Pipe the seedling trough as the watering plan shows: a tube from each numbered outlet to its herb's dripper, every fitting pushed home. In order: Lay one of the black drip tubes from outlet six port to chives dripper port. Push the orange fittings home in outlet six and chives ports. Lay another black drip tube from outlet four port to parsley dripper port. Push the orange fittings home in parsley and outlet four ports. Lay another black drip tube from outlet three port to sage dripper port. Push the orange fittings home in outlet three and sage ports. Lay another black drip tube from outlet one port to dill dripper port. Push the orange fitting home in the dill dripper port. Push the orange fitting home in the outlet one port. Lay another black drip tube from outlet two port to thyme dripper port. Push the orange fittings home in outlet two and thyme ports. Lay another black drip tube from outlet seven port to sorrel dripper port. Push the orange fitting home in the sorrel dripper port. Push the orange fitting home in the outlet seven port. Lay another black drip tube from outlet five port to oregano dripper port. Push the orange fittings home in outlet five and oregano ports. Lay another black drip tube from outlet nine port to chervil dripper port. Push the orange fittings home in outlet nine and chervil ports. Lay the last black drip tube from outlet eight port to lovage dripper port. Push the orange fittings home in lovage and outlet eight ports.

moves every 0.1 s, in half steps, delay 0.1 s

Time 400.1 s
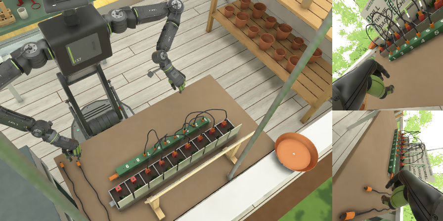C557 R397832391515582445597499524012t515528624i515566625m506543574r490540566l479539560e302755424 L524820487516599501426511566012t515473624i515434626m507457574r490460566l478461560e519754575

R498512500500500500500
R500498500 L498498500
hold
R498500502
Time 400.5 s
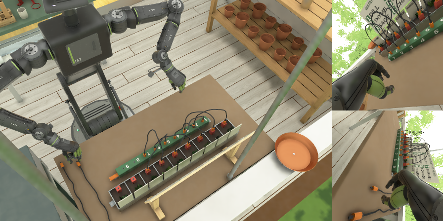C557 R396837391515582445597499525012t515528624i515566625m506543574r490540566l479539560e303757424 L525820488516599502426511566012t515473624i515434626m507457574r490460566l478461560e519754576

R503516506500504500500
R505534507500508500500
R503536508500508500500
R503530506
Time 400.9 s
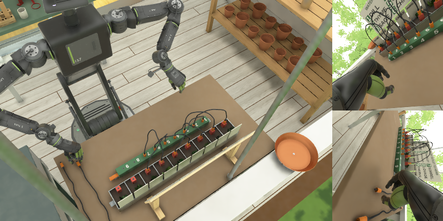C557 R397843392512582444598500520012t515528624i515566625m506543574r490540566l479539560e305762423 L525820488516599502426511566012t515473624i515434626m507457574r490460566l478461560e519754576

R503522504498502500500
R501516504
R498512502
R498510500500500500500
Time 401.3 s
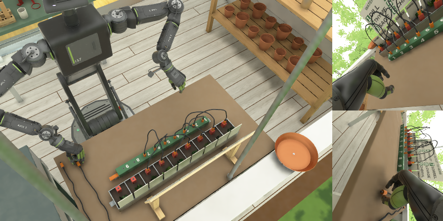C557 R398847392511582444598500520012t515528624i515566625m506543574r490540566l479539560e306766423 L525820488516599502426511566012t515473624i515434626m507457574r490460566l478461560e519754576

R498506502
hold
hold
R498502500t500504500i500496500
R500502498
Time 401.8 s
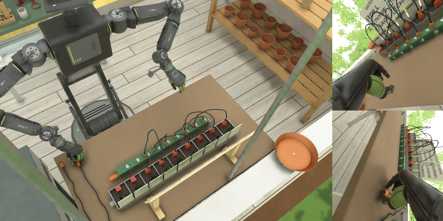C557 R398848392511582444598500519011t515528624i515565625m506543574r490540566l479539560e306766423 L525820488516599502426511566012t515473624i515434626m507457574r490460566l478461560e519754576

Ri500496500
Rt501503500i501495500
Rt501503500i501495500
Ri501494500
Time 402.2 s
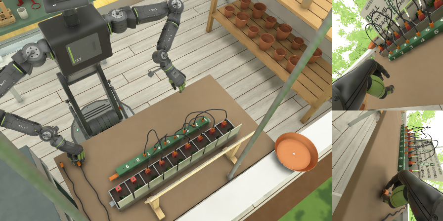C557 R398848392512582444598499520006t515532624i515563626m506543574r490540566l479539560e306766423 L525820488516599502426511566012t515473624i515434626m507457574r490460566l478461560e519754576

Rt500499500
Rt500505498i501491497m500500499r500500499l500500499
Rt501513496i502485494m500500497r500500497l501500498
Rt502519494i504481492l501500497
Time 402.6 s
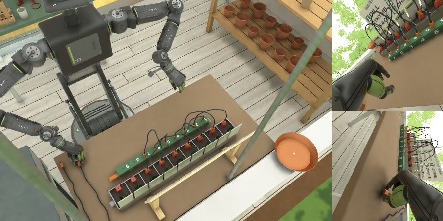C557 R398847392512582444598499520003t515533624i516559626m506544574r490540566l478539559e306766423 L525820488516599502426511566012t515473624i515434626m507457574r490460566l478461560e519754576

Ri503483493m500500497r500500497
R496500501m500500497r500500497l501501497
R494494501i502482493m500500497r500500497
R496482503m500500497r500500497l500500498
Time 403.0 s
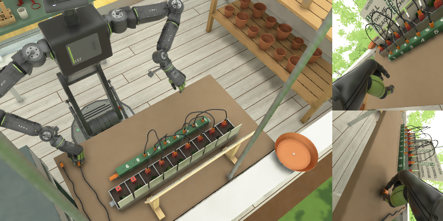C557 R398847392512582444598500520001t515535624i516558625m506544570r490540562l479539556e306766423 L525820488516599502426511566012t515473624i515434626m507457574r490460566l478461560e519754576

R497472505t501511497i502488496m500500497r500500497l500500498
R495474507t500506498i501493498m500500497l500500498
R497484505m500500497r500501497l500501498
Rm500500497
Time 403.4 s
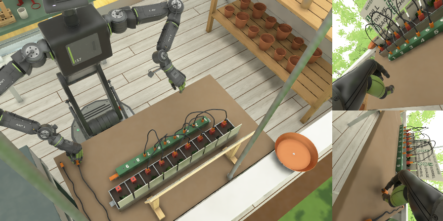C557 R397843393511582444598500520002t516534624i516559626m506544566r490540559l479540553e304763424 L525820488516599502426511566012t515473624i515434626m507457574r490460566l478461560e519754576

R500498500m500500497l500501499
hold
R498490502t500509498i501491497m500501499r499501499l500501499e500490498
R497472505502500500500i502490497e494480501
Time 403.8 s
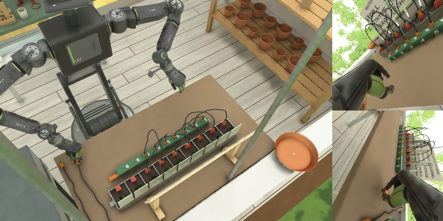C557 R397843393511582444598500520002t516534624i516559626m506544563r490541557l478541552e304762423 L525820487516599502426511566012t515473624i515434626m507457574r490460566l478461560e519754576

R495444505504500501500l500501499e487462504
R492416510507500505500t501510497i502489497r500501499e478454512
R492396512510502508500t501511497i502488496
R493392516514500508500t501513496i502486495
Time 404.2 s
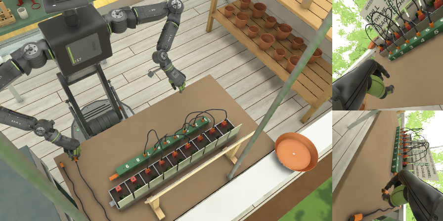C557 R396831393510584446598501519003t515535624i516559626m506545563r490542556l478542551e302756425 L525820487516599502426511566012t515473624i515434626m507457574r490460566l478461560e519754576

R493392516514500508500t501515495i502484494
R492392514514500508500t501517494i502482493
R492390512514500510500t502519492i504480491
R492392514514498510500t502521491i504478490
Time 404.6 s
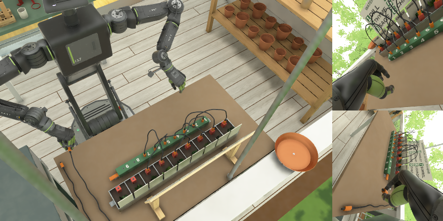C557 R394808397505589454598505519002t516535624i516558626m506545563r490543556l478542551e297750429 L525820488516599502426511566012t515473624i515434626m507457574r490460566l478461560e519754576

R492392514514500508500
R492390512512500508500i499478490
R492390512512500510500t503512495i499486493e518468485
R492390514514500510500t502494504i497505503m500498508r500498507l501498506e525460481
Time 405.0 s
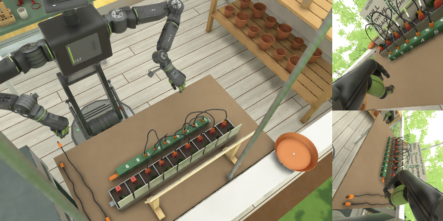C557 R392785400499593463597509521000t513543621i519550623m506545563r490543556l478542551e298746428 L525820488516599502426511566012t515473624i515434626m507457574r490460566l478461560e519754576

R496410511512502508500t503496504i499503503m500498511r500498510l501497509
R499454506t503498503i497502502
Rt502504501i500497500
Rt501509497i501491497m500501500l500500501
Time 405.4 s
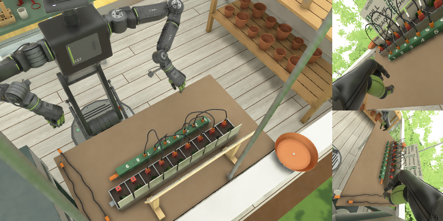C557 R392768402494595470597513521000t514539625i516553626m506543574r490540565l479539559e302740425 L525820488516599502426511566012t515473624i515434626m507457574r490460566l478461560e519754576

R498498502500500500500t502517493i503482493m500500497r500500497l500500498
Rt502517493l501500497
R498498502t501507498i501493498m500500497l501501497
Rt501503499i500496499m500500497r500500497l501501497
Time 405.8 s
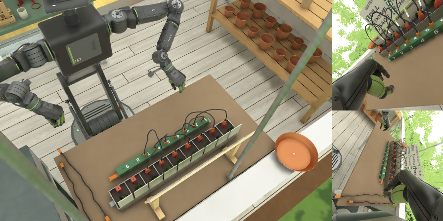C557 R391768402494595470597513521000t515542624i519551626m506543571r490541563l479539557e302740425 L525820487516599502426511566012t515473624i515434626m507457574r490460566l478461560e519754576

Rm500500497
Rm500500497r500501498
R489520504497496496500t500503498i500499499m500500499
R473560509492488491500t500496499i499506500m500500502r500500502l500500502
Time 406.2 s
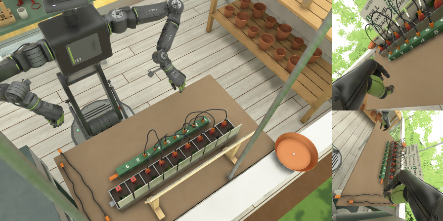C557 R391768402494595470597513521000t515540624i518551626m506543568r490541561l479540555e302740425 L525820488516599502426511566012t515473624i515434626m507457574r490460566l478461560e519754576

R462588513488484490500t500489500i498514501m500500506r500498503l500500503
R456596514486482488500t500488500i497521502m500500506r500498504l500500503
R458596514488482488500i498513499r500499503
R460596513488482488500l500500502
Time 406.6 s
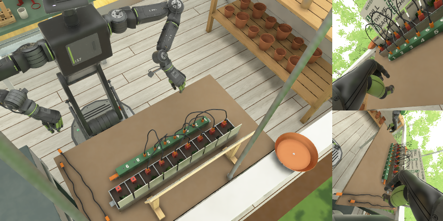C557 R384788404506592462594507533010t514529624i516565627m506543573r490539564l479540558e288751440 L525820488516599502426511566012t515473624i515434626m507457574r490460566l478461560e519754576

R460596513488482488500e460528570
R460596513488482488500t501500500r500501501l500499501e467524565
R460594513488482488500
R457596512488482490500
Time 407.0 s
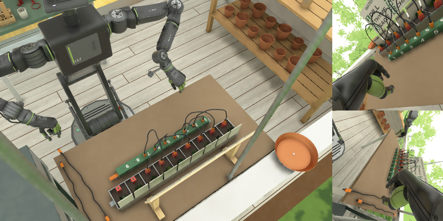C557 R377806407519588456590503544014t514527624i515567625m506543574r490540565l479540559e282755451 L525820488516599502426511566012t515473624i515434626m507457574r490460566l478461560e519754576

R463594511488484492500
R473586507491488494500
R484576503493492495500e507492480
R494568501e515484461
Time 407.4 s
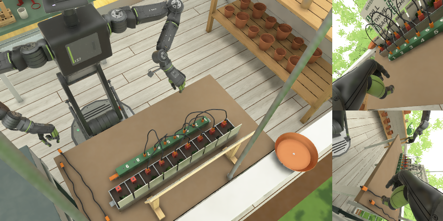C557 R369829409531582452584500554013t515527624i515567625m506543574r490540566l479539559e280756455 L524820488516599502426511566012t515473624i515434626m507457574r490460566l478461560e519754576

R498550500
R500522500500500502500
Rt500501500
hold
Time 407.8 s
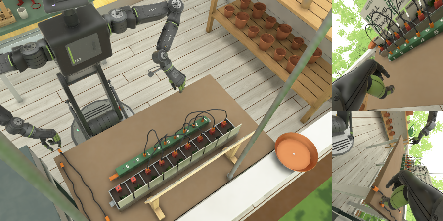C557 R369837409531582452584500555013t515527624i515567625m506543574r490540566l479539559e282755450 L525820487516599502426511566012t515473624i515434626m507457574r490460566l478461560e519754576

hold
R505516503
R509536504e516498467
R509538502e521498462
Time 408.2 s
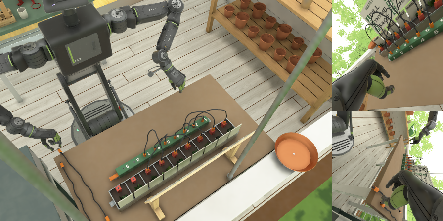C557 R369840410531582452584500555012t515528624i515567625m506543574r490540566l479539559e284755447 L524820488516599502426511566012t515473624i515434626m507457574r490460566l478461560e519754576

R505532503e519498468
R502522502e514498477
R500516502
R498514500
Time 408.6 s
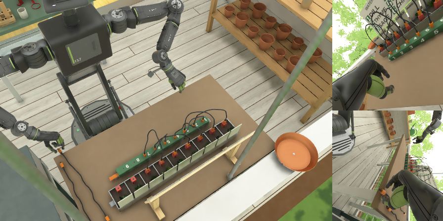C557 R370846410531582452584500555012t515528624i515567625m506543574r490540566l479539559e287754442 L525820488516599502426511566012t515473624i515434626m507457574r490460566l478461560e519754576

R500512500
hold
hold
hold
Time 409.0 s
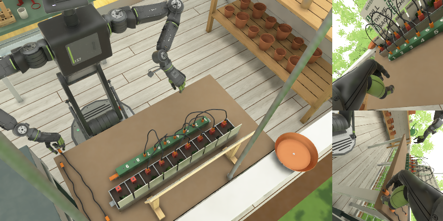C557 R370849410531582452584500555012t515528624i515567625m506543574r490540566l479539559e288754440 L525820488516599502426511566012t515473624i515434626m507457574r490460566l478461560e519754576

Rt500503500i500496500
hold
R498500500t500503500i500496500
Rt500503500i500496500
Rt500503500i500496500
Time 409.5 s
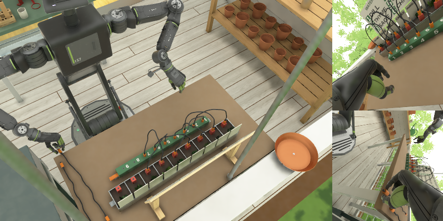C557 R370849410531582452584500555008t515531624i515563626m506543574r490540566l479539559e288754440 L525820488516599502426511566012t515473624i515434626m507457574r490460566l478461560e519754576

Ri500496500
Rt500503500i501495500
Rt500501500i501497499
Rt500509498i501491497m500500498r500500498l500500499
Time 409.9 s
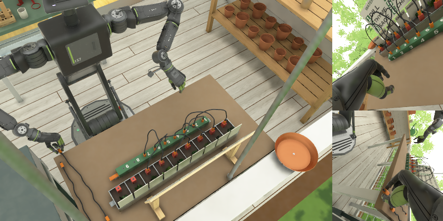C557 R370849410531582452584500555004t515533624i516560626m506543574r490540566l479539559e288754440 L525820488516599502426511566012t515473624i515434626m507457574r490460566l478461560e519754576

Rt501516495i502485494m500500497r500500497l501500497
Rt502518493i503483493m500500497
Rt502518493i503482493m500500497r500500497l501501497
Rm500500497r500500497l501501497
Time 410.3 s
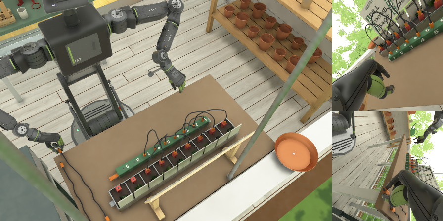C557 R370849410531582452584500555001t516535624i516558625m507544571r490540563l479539557e288754440 L525820488516599502426511566012t515473624i515434626m507457574r490460566l478461560e519754576

Rt501517494m500500497
Rm500500497r500500497l500500498
hold
Rm500500497r500501497l500500498
hold
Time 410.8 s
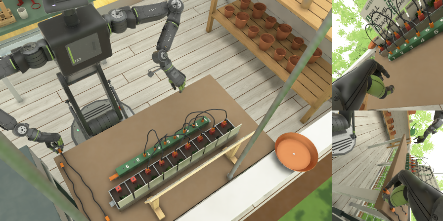C557 R370849410531582452584500555001t515535624i516558625m507544567r491540559l479540553e288754440 L525820488516599502426511566012t515473624i515434626m507457574r490460566l478461560e519754576

Rm500500497l500501498
Rr499501499
hold
Rm500501498r499501499l500501499
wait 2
Rt501508498i502491497m500500501
Rt500499500i500499500m500499501l500499500
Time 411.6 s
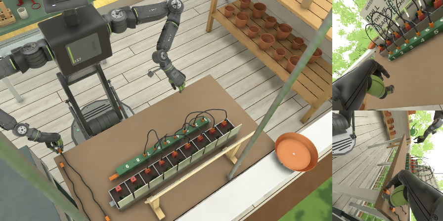C557 R370849410531582452584500555002t515535624i516558625m507545562r490542556l478542551e288754440 L525820488516599502426511566012t515473624i515434626m507457574r490460566l478461560e519754576

Rt500498500i500502500
Rt500497500i499503500
hold
hold
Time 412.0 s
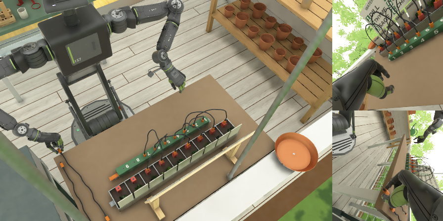C557 R370849410531582452584500555005t515532624i516560625m507544563r490542556l478541551e288754440 L525820488516599502426511566012t515473624i515434626m507457574r490460566l478461560e519754576

Ri500502500m500500502r500500503l501499502
Rm500499507r500499504l501499505
Rr500498507l501499504
R500496502t500499500m500500504
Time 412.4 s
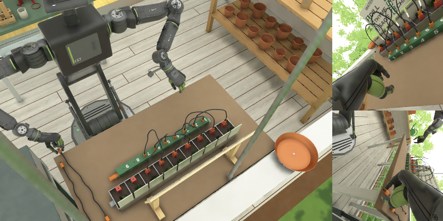C557 R370849410531582452584500555007t515531624i515563625m507543568r490541560l478539554e288754440 L525820488516599502426511566012t515473624i515434626m507457574r490460566l478461560e519754576

R500494502m499500502r500500504l500501503
Rm499500502r500500502l500500503
Rr500500502l500500503
Rm500500502r500500502
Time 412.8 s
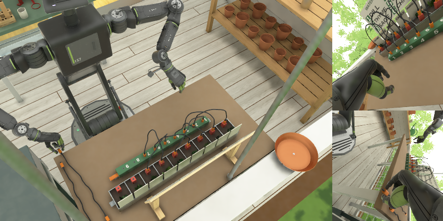C557 R370848410531582452584500555008t515531624i515563626m506543571r490540564l478540557e288754440 L525820488516599502426511566012t515473624i515434626m507457574r490460566l478461560e519754576

Rm500500502l501500501
Rt499504501i500495500m500501503l501500501
Rm500501502
Rt500504500i501494500
Rt500504500i500498500
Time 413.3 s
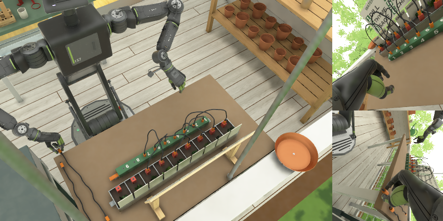C557 R370848410531582452584500555004t515533625i516560626m506544574r490540566l479539559e288754440 L525820488516599502426511566012t515473624i515434626m507457574r490460566l478461560e519754576

R500498500t501508498i501493498m500500499r500500499
Rt501515495i502486494m500500497r500500497l500500497
Rt502519493i503481492
Rm500500497r500500497
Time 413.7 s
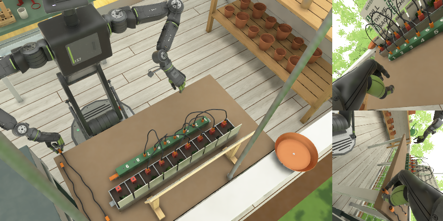C557 R370848410531582452584500555001t515535625i516558625m506544573r490540565l479539558e288754440 L525820488516599502426511566012t515473624i515434626m507457574r490460566l478461560e519754576

Rt502519493i503481493m500500497r500500497l501501498
Rm500500497l501501498
Rm500500497r500500497l501501498
Rm500500497r500500497l500500498
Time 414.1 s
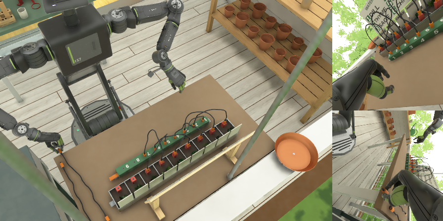C557 R370848410531582452584500555001t515535624i516558626m506544569r490540561l479540555e288754440 L525820488516599502426511566012t515473624i515434626m507457574r490460566l478461560e519754576

hold
Rm500500497r500501497l500500498
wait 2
R500478500m500501497r500501499l500501499
R504458499
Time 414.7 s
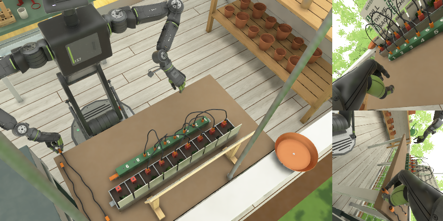C557 R370847410532582452584500555001t515535624i516558626m506544565r490541557l478541552e287754442 L525820488516599502426511566012t515473624i515434626m507457574r490460566l478461560e519754576

R513448496505502503500
R524444489509504506500r500501499e503482495 Le502500500
R530442486512506510500e508482486 Le502500500
R536430485514506512500
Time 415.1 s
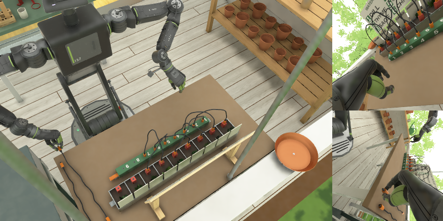C557 R374835408526586456585501553001t515535624i516558626m506545563r490542556l478541551e287751442 L524819488516599502426511566012t515473624i515434626m507457574r490460566l478461560e519754576

R542414484517508513500
R540402485517510515500
R537398491517510515500
R532396498517510513500
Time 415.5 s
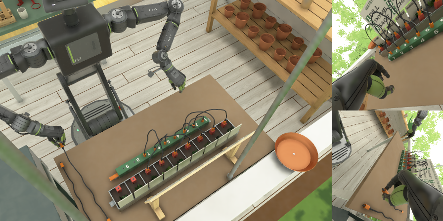C557 R382818405515592464587504548001t515535624i516558626m506545563r490542556l478541551e289751439 L525820488516599502426511566012t515473624i515434626m507457574r490460566l478461560e519754575

R529396503517508513500
R527396503517508513500e534496461
R527394503517508513500e538492454
R525394504517508513500e546486453
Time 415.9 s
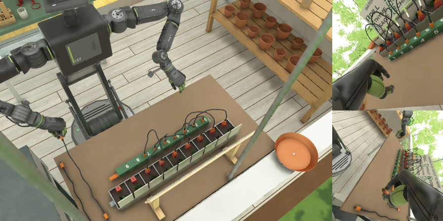C557 R388793405502597477590508543001t515535624i516558626m506545563r490542556l478541551e297749429 L525820488516599502426511566012t515473624i515434626m507457574r490460566l478461560e518754576

R525396504517506513500
R525398504517506513500
R527396503517508513500
R534404510514510512500
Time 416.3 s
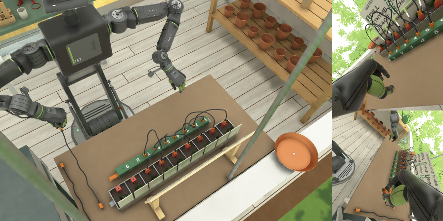C557 R393770406491599489591512539001t515535624i516558626m506545563r490542556l478541551e309743419 L525820487516599502426511566012t515473624i515434626m507457574r490460566l478461560e518754576

R542416519512512512500
R543442525503520508500
R543466527492528501500e525466493
R544484531485532497500e520472496
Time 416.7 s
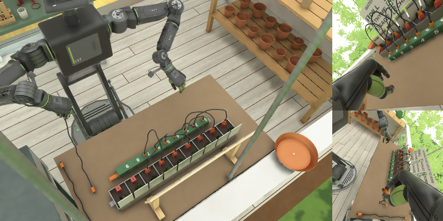C557 R403757410485599493595517525001t515535624i516558626m506545563r490542556l478541551e320735414 L525820487516599502426511566012t515473624i515434626m507457574r490460566l478461560e518754576

R547492534485534497500e525476493
R549496536485532497500e533474492
R554498537485532497500e541468492
R554498537485534497500 L500498502
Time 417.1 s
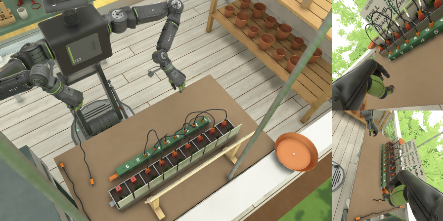C557 R413756417484598486599516502001t515535624i516558626m506545563r490542556l478541551e325731413 L525820488516599502426511566012t515473624i515434626m507457574r490460566l478461560e518754576

R552498537485534497500 L503498504
R552500539485534495500 L505498507
R552502537485532495500 L508498509
R549506536485532497500 L512498510
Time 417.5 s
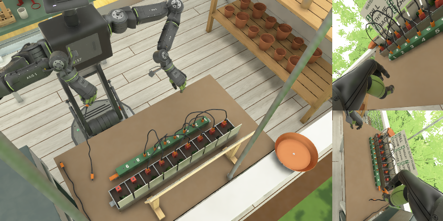C557 R426756425482596478595511472001t515535624i516558626m506545563r490542556l478541551e342720412 L526820489516599502426511566012t515473624i515434626m507457574r490460566l478461560e518754577

R547512534485534497500 L514498512
R551528535487530496500e592464516 L517496513
R558546538489524498500e601476518 L517496513
R557564536491520498500 L517498515
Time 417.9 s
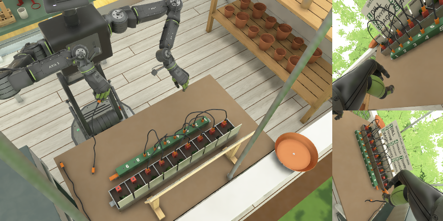C557 R437761432479594474588506453001t515535624i516558626m506545563r490542556l478541551e357714414 L530820491516599502426511566012t515473624i515434626m507457574r490460566l478461560e517753580

R555576535491518498500 L517498515
R553582533491516498500 L517496513
R549582532494516499500 L514496512
R549584532496512499500 L512498512
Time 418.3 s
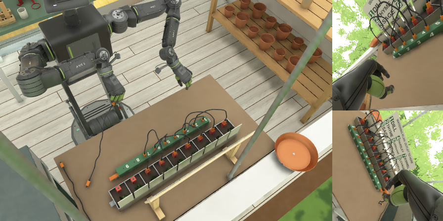C557 R451781440476592471580502440001t515535624i516558626m506545563r490542556l478541551e386717419 L535820494516599502426511566012t515473624i515434626m507457574r490460566l478461560e514752584

R549584532496508499500e587540531 L510498510
R546586530e577544531 L507498507
R544586529e565572521 L503498506
R544588529500500498500e555606512
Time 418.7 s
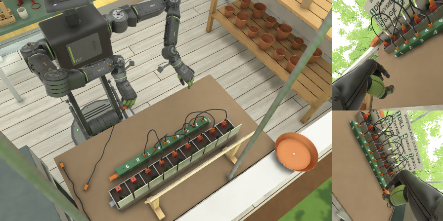C557 R462800447475592470577501437001t515536624i516558626m506545563r490542556l478541551e403729425 L537820496516599502426511566012t515473624i515434626m507457574r490460566l478461560e514752586

R543586527e550624517 L498496500
R544586529e539628523 Le500498502
R544588529e533628535
R546586528e524620542
